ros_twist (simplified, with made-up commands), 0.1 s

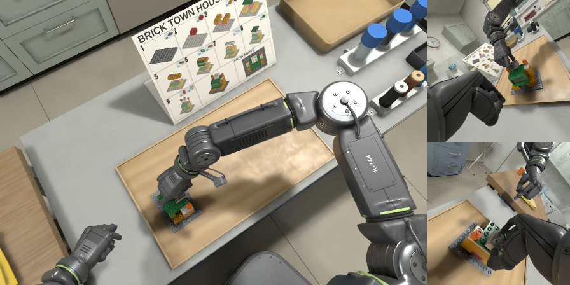R 505 -37 946, 0 -2 -100, 19 98 -2, 17, tips 14 18 91, 14 58 91, 6 37 53, -8 35 47, -18 35 43. L 527 136 977, 2 -32 -95, -32 89 -31, 0, tips 17 -37 67, 15 -40 105, 5 -37 62, -8 -34 55, -19 -32 50. Base. Camera 323 29 1733, 25 -28 -93, -73 -68 1

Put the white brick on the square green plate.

right_twist: {linear: {x: 0.000, y: 0.001, z: -0.008}, angular: {x: 0.00, y: 0.00, z: 0.00}}
right_gripper: {position: 0.001}
right_thumb: {thumb_x: 0.000, thumb_y: 0.000, thumb_z: 0.000}
right_index: {index_x: 0.000, index_y: 0.000, index_z: 0.000}
right_middle: {middle_x: 0.000, middle_y: 0.000, middle_z: 0.000}
right_ring: {ring_x: 0.003, ring_y: 0.014, ring_z: -0.015}
right_little: {little_x: -0.006, little_y: 0.007, little_z: -0.016}
left_twist: {linear: {x: 0.000, y: 0.000, z: 0.000}, angular: {x: 0.00, y: 0.00, z: 0.00}}
left_gripper: {position: 0.000}
left_thumb: {thumb_x: 0.000, thumb_y: 0.000, thumb_z: 0.000}
left_index: {index_x: 0.000, index_y: 0.000, index_z: 0.000}
left_middle: {middle_x: 0.000, middle_y: 0.000, middle_z: 0.000}
left_ring: {ring_x: 0.000, ring_y: 0.000, ring_z: 0.000}
left_little: {little_x: 0.000, little_y: 0.000, little_z: 0.000}
cmd_vel: {linear: {x: 0.000, y: 0.000}, angular: {z: 0.00}}
